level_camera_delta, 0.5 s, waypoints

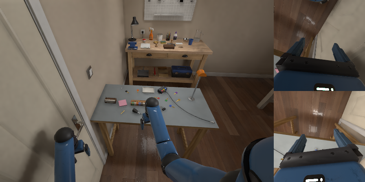R 87 748 496, 0 100 0, -96 0 -28, 94. L -330 748 296, 0 100 0, -96 0 -28, 94. Base. Camera 900, 0 65 76, 100 0 0

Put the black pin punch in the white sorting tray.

R501500500 L501500501500500500500 B555463448
